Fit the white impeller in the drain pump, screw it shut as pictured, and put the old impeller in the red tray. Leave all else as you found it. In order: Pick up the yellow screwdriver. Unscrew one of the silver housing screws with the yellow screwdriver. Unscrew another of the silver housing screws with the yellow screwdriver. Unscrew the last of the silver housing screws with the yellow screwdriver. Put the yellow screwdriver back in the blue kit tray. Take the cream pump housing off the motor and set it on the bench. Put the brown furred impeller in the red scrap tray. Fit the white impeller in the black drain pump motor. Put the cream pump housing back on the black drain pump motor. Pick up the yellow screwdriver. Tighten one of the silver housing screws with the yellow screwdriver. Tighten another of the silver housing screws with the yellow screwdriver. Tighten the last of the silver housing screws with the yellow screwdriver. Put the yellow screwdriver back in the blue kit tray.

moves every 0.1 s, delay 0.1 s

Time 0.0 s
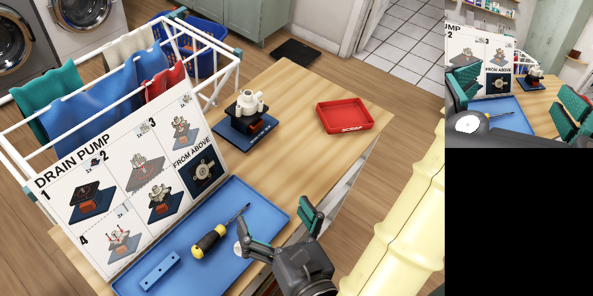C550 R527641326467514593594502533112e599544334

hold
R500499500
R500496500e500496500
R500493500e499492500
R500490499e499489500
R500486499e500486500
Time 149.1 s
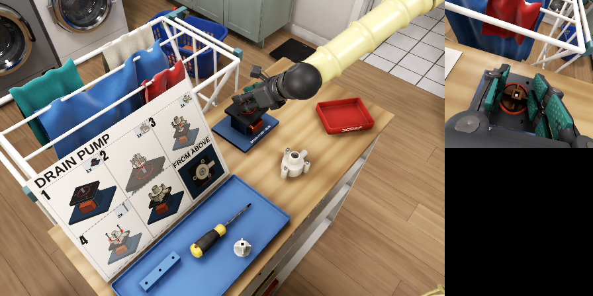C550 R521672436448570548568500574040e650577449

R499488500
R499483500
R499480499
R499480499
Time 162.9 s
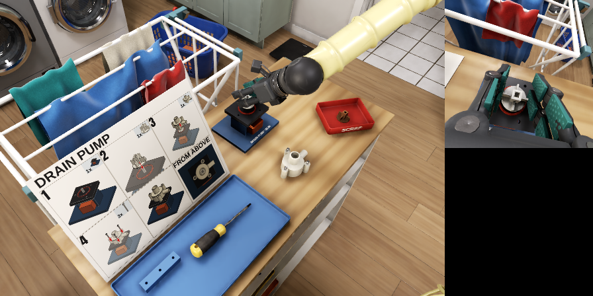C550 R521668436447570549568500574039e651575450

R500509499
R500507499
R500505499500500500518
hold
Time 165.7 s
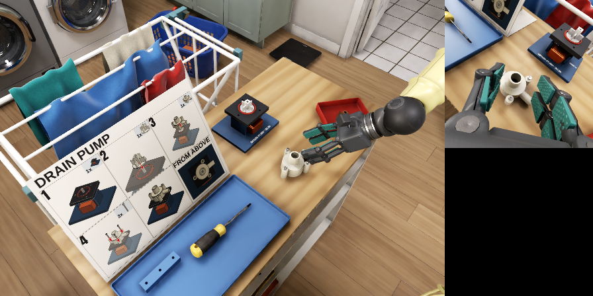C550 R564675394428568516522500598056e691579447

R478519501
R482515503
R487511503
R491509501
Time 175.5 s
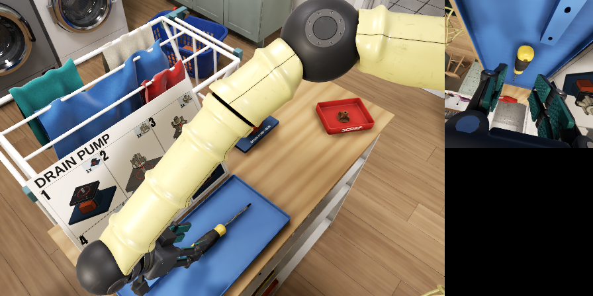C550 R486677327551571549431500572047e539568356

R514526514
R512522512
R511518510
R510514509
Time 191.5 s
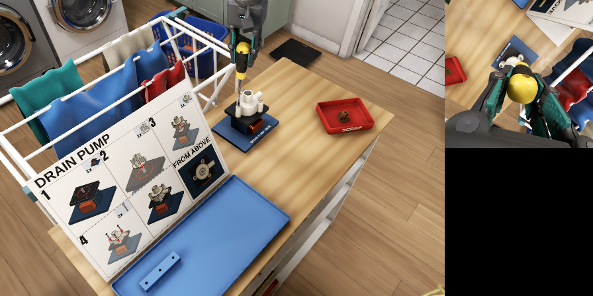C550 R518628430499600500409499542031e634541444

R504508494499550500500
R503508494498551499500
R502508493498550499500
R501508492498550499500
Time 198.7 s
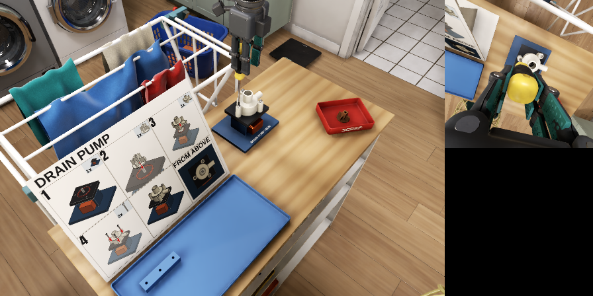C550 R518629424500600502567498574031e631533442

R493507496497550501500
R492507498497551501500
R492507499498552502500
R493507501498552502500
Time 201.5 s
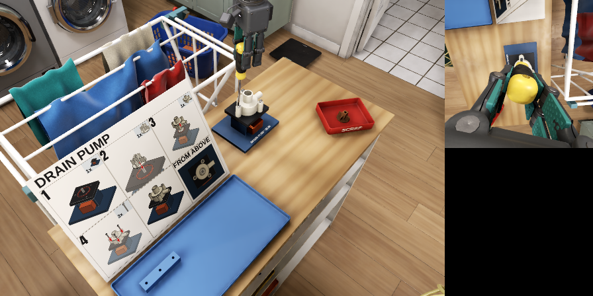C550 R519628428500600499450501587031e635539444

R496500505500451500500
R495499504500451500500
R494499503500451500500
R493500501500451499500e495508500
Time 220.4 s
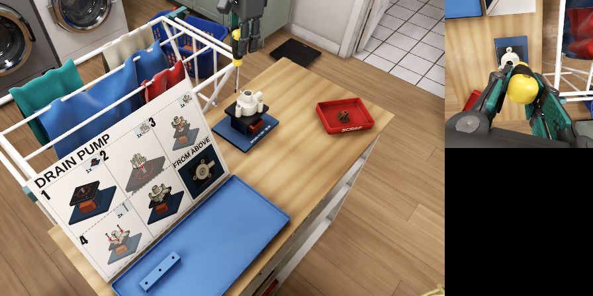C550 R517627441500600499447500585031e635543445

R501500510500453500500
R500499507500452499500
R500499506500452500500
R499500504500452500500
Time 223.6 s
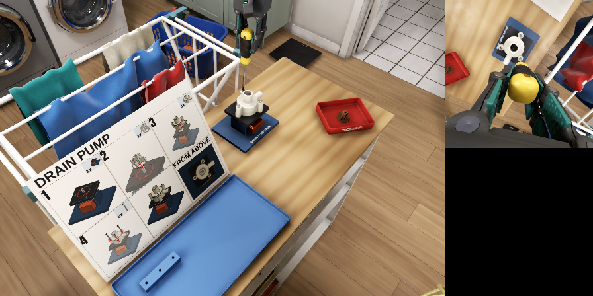C550 R522629446499600501417499556031e639545446

R503505492499550499500e481447481
R503504493498551499500e485463485
R502504493498551499500
R501504493497550499500
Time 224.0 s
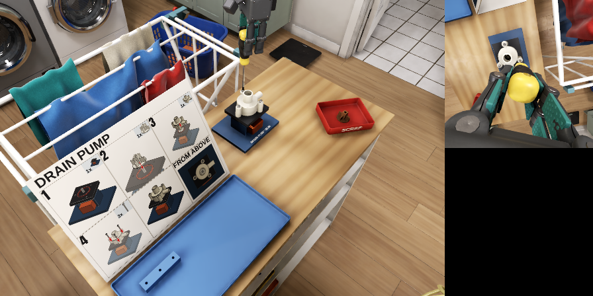C550 R522630444498600502480498598031e634524440

R499504493497550499500
R497504492498551498500
R495504492498552498500
R495504493497553499500
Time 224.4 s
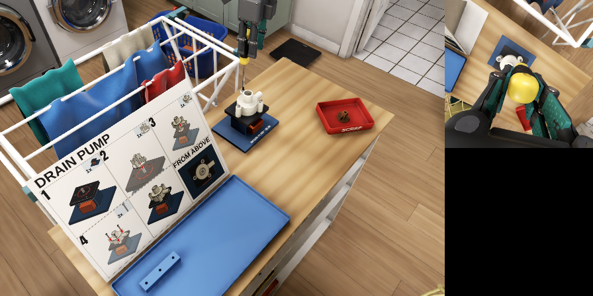C550 R522630441498600502554499584031e630517436

R494504495497553500500e483487488
R493504496497553501500
R492504498498554501500
R492504499498555501500
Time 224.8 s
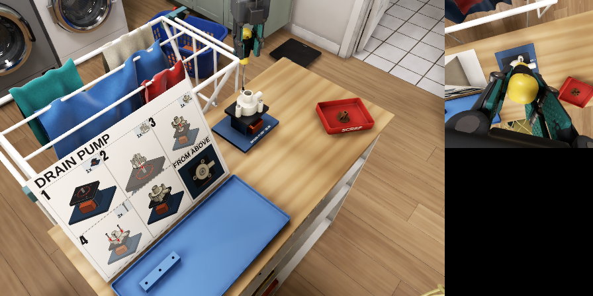C550 R519630440500600502598500519031e622510430

R493504501498555501500
R494504503498555501500
R495502505498555501500e481487482
R496500505499554501500e481486481
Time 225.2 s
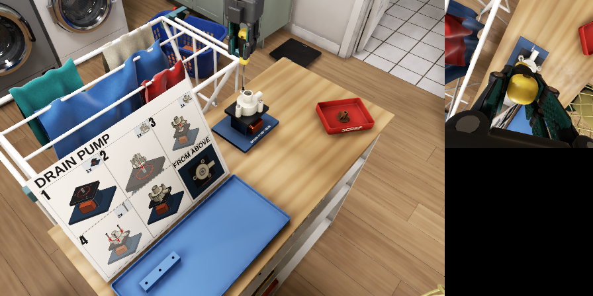C550 R516630441500600501580501440031e614504423

R498497503500539500500e487489486
R500493501
R501492497500486499500
R503496494500460499500
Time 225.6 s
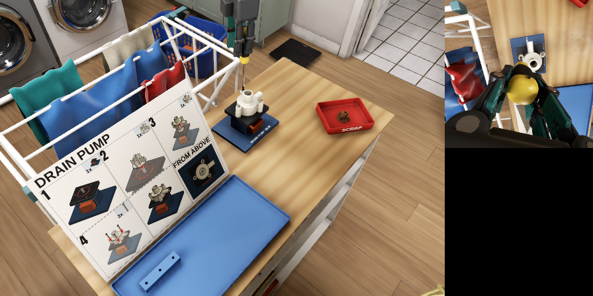C550 R515629443500600501537501407031e609499418

R504500494500446500500
R505501495499443500500
R506500496499447500500e517513515
R506499497500453500500e512507509
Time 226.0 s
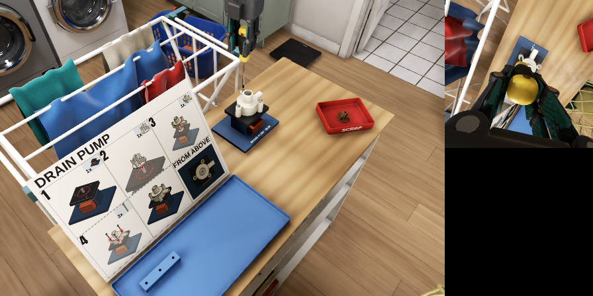C550 R517628440500600500590500456031e617505425

R506499497500455500500e513508510
R506500498500452500500
R507501501500448500500
R507501503500447500500
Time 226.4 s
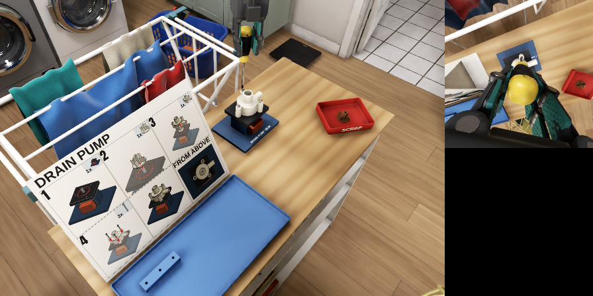C550 R519628439500600500596500528031e623509430

R506500504500448500500
R505499504500449499500
R504499504500450500500
R503500505500450500500
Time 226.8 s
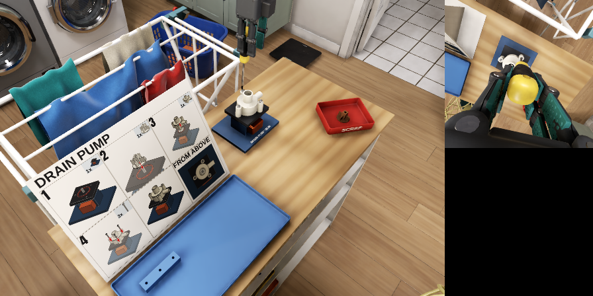C550 R522628441500600500547500588031e630517436

R502500506500450500500
R500500507500450500500
R498500506500451500500
R497499506501451500500
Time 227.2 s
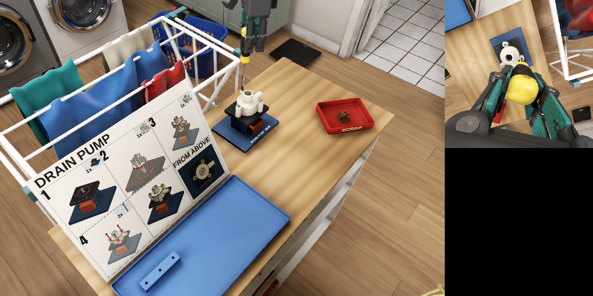C550 R523628444500600499472501596031e634524440

R497500505501450500500
R495500504500450500500
R494500503500450499500
R493500503500451500500
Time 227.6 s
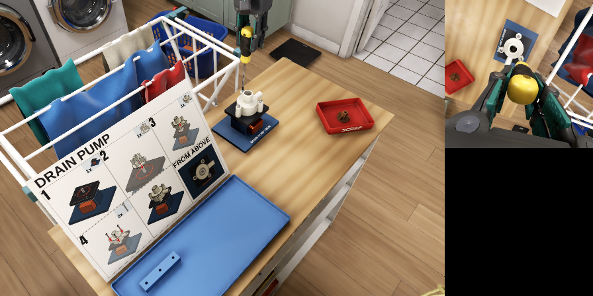C550 R522628447500600500413500550031e635529442

R493500501500451500500
R494499499500450500500
R494499498500454500500
R496500499500472500500
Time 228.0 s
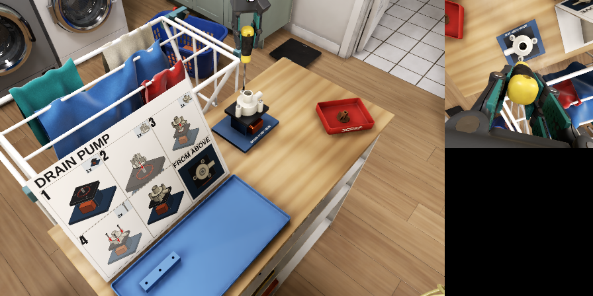C550 R519628448500600500403500476031e633534443

hold
hold
R500499499500500500500
hold
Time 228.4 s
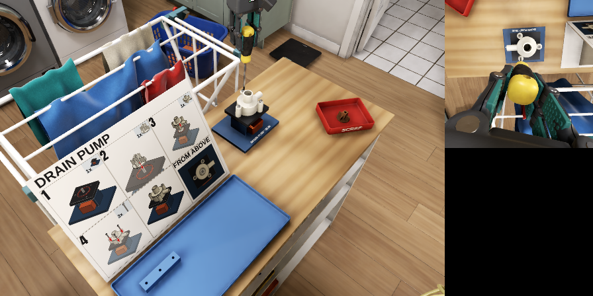C550 R518628447500600500412500453031e633535443

hold
R499500500
R498501501501499500500
R499504501
R500507500500501500500
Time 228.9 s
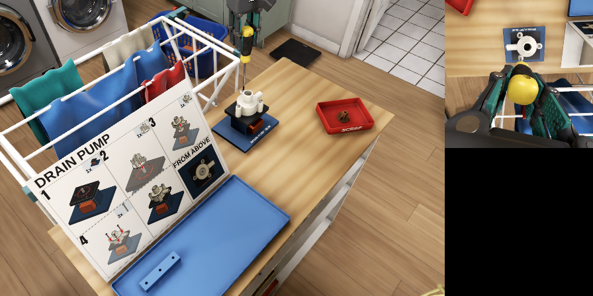C550 R517629448500600500412500452031e632536443

R501506500500507500500
R502504500500515500500
R505504499500527500500
R507504499500538500500
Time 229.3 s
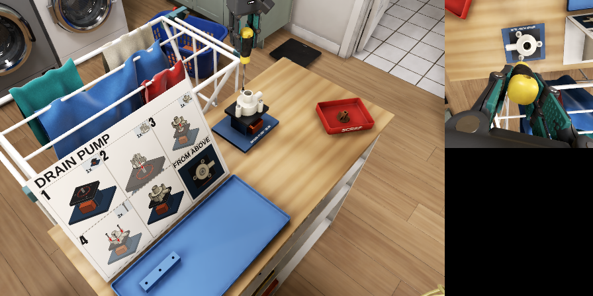C550 R518630448500600501407500462031e632535443

R508504498499545501500
R507504496499549500500
R506504495499551500500
R505504493498551500500
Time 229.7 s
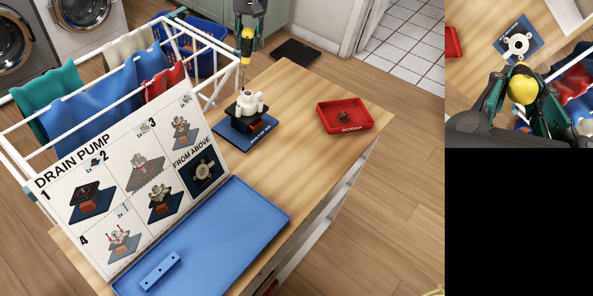C550 R521630448499600501403499526031e634532442

R504504493498551500500
R504504493499550500500
R503504492498550500500e493484493
R501504492498551500500e489479490
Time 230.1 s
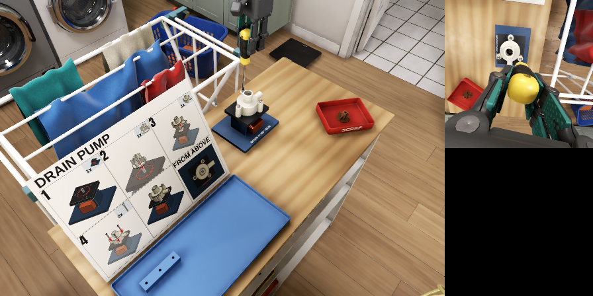C550 R523630445499600501449499586031e634527441

R499504492498551499500e488482490
R498504492498550499500
R498504492498550500500
R497504492498551500500
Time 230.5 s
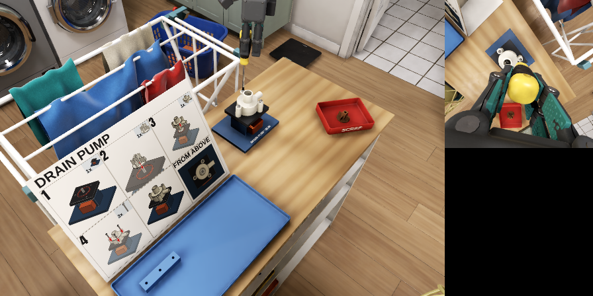C550 R522630442500600502524499597031e630517436

R495504493498552500500
R494504494497553500500
R493504495498554500500e482486486
R492504497498556501500e480485484
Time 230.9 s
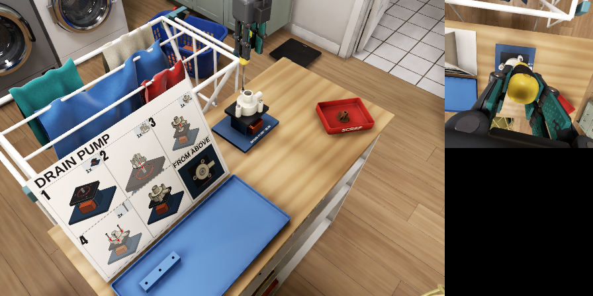C550 R521630440500600502585499552031e624511431

R492503499498557501500e480487484
R492503501498558501500e480487483
R493503502499558501500
R494503504499558501500
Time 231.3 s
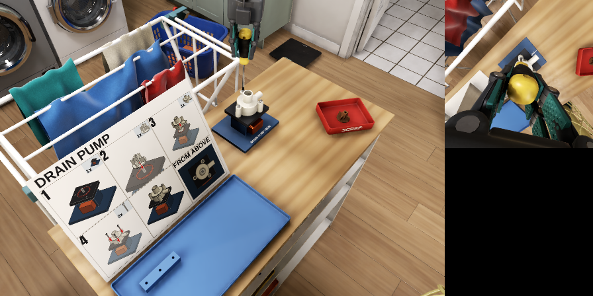C550 R517630440500600501595500469031e614503423

R495501506499559501500
R497498506500552500500
R499495503500529500500
R501492499500501499500
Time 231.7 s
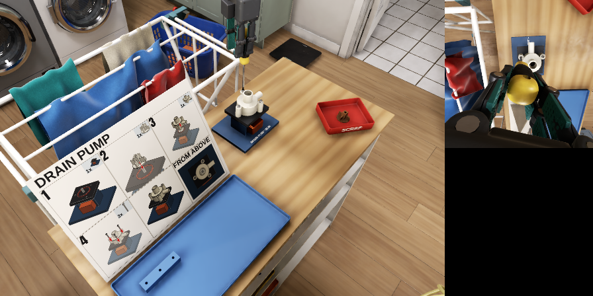C550 R515630443499600500540500408031e606498415

R502494495500472499500
R503498494500452500500e517509516
R505501495500445500500
R506501495500443500500
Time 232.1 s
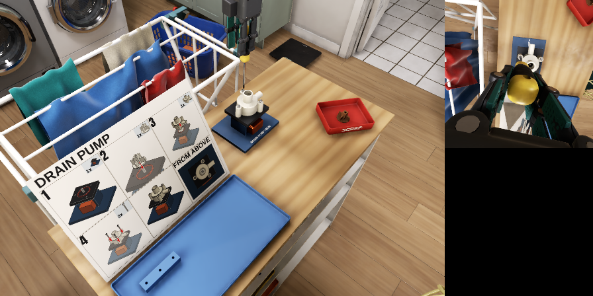C550 R516628441500600500568500427030e610499418

R507499496500443500500
R507499497500445500500e518512516
R507500498500450500500e514509512
R505500499500454500500e514511512
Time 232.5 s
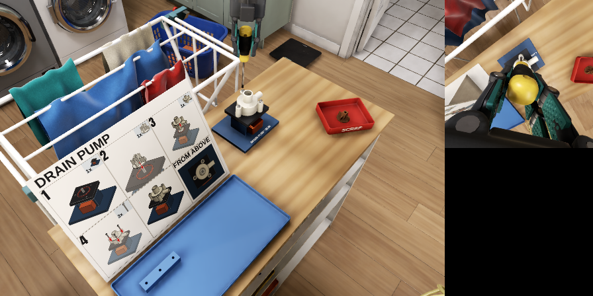C550 R519628440500600500600500504030e619505426

R506500501500454499500e515514513
R507500503500451499500e516517514
R506500504499449500500e517518515
R505500505499449500500
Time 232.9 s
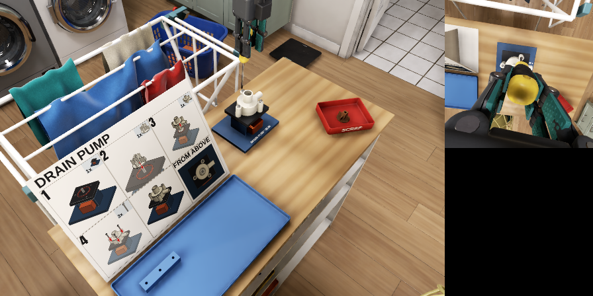C550 R521628440500600500571500570030e626511432

R504500506500449500500
R502500506500449500500
R500499506500450500500
R499500507500450500500
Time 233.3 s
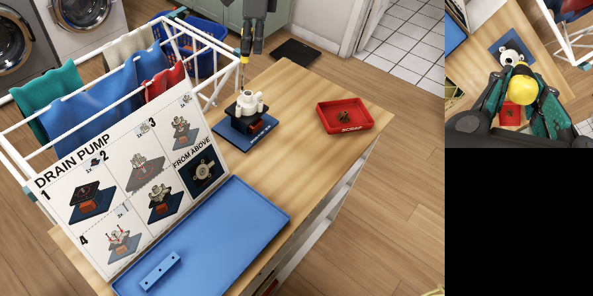C550 R523628443500600499501501600030e632519437

R498500507501450500500
R497500506501450500500
R496500504500450500500
R495500503500450499500
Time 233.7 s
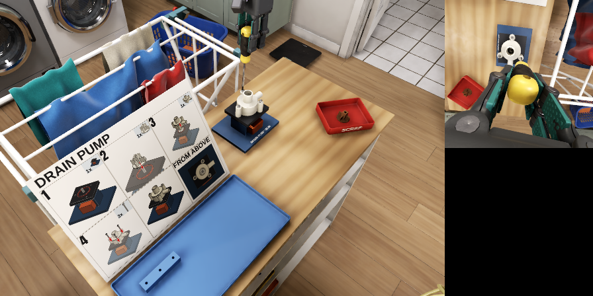C550 R522628446500600500431500573030e634525440

R493499504500451500500
R493500502500451500500
R493500500500450500500
R493500499500451500500
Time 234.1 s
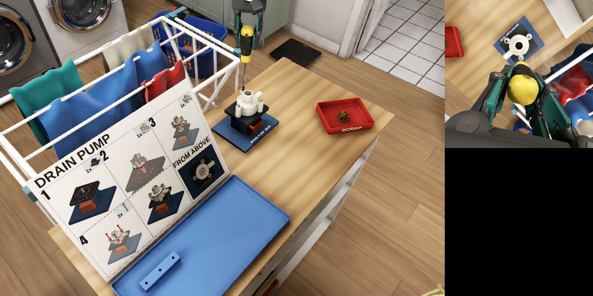C550 R520628448500600500400500505030e633531442

R495499499500466500500
R498500499500485500500
hold
hold
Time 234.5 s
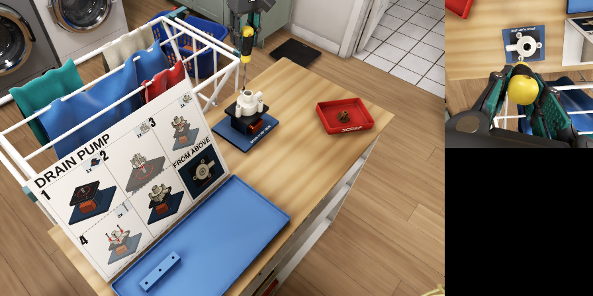C550 R518628448500600500410500456030e632534442

R499500500
R498501500
R498505500
R500507500500501500500
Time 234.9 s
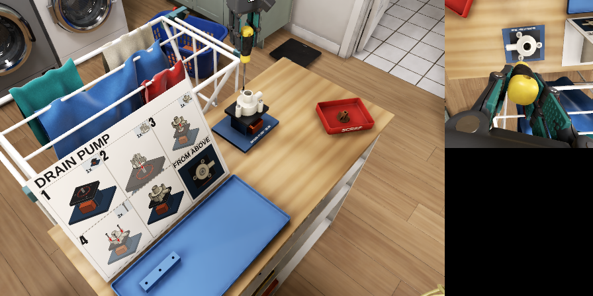C550 R517629448500600500410500456030e632534442

R502507500501507500500
R503507500500515500500
R505507501500527500500
R507507500500538500500
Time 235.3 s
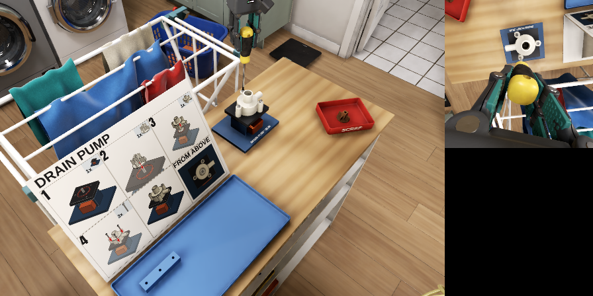C550 R518629448500600500406500466030e632534442

R508507498500545500500
R508507496500549500500
R506507494499551499500
R505507493499550499500e496488495
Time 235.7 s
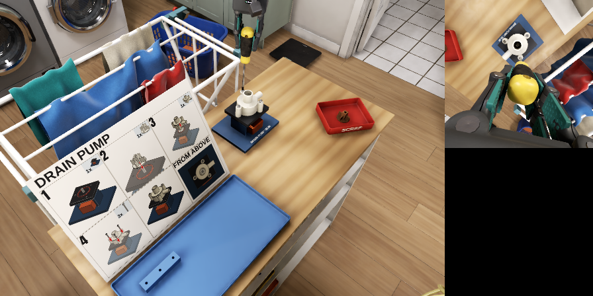C550 R521629448499600501405499531031e634530442

R504507493499550499500e493483492
R504507493499550499500e491481491
R503507493498550499500e491484492
R502507493498550499500e491487492
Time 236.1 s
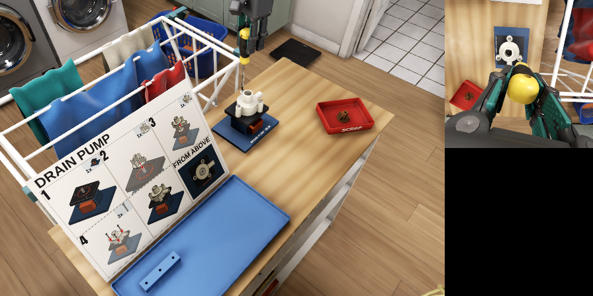C550 R522629445499600502452498588031e632522438

R501506492498551499500e489487491
R499506491498551499500e487488491
R497506491497552499500e485488490
R496506492497553499500e483488488
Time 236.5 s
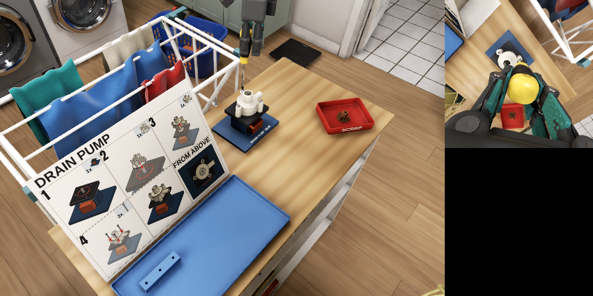C550 R522629442499600502527498596030e629514434

R494504493498554500500e483486487
R494503494499555501500e482485485
R493503496498555501500e480486484
R492503497498556501500
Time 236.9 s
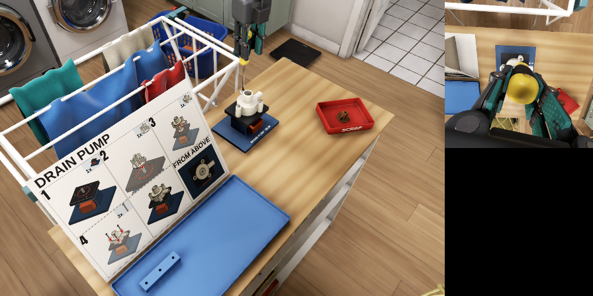C550 R520630440500600501589499546031e621507428

R492503499498557500500
R492503501499557501500
R493503502499558501500
R495502504499558501500e476488478
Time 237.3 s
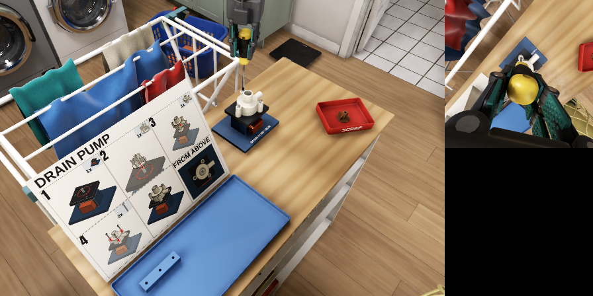C550 R517630440500600501593500463031e611500419

R496500506499557500500e477488476
R497497505499547500500e483491482
R500494502500524499500e495494492
R502492498500496499500e507500505
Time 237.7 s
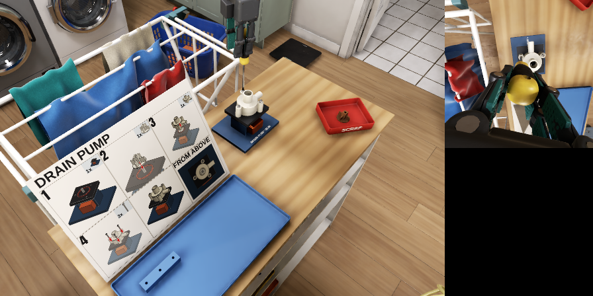C550 R515630443499600500536500407031e602495410

R503495495500467500500e517506516
R503499494500449500500
R504501494500443500500
R506500495500443500500
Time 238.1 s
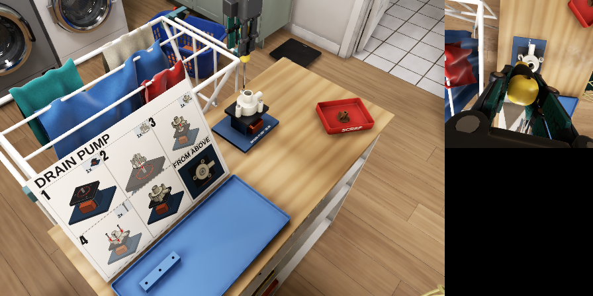C550 R516628441500600500570500428030e608497415

R507499496500443500500
R508499497499444500500
R508500499499445499500e520516518
R507501501500446500500
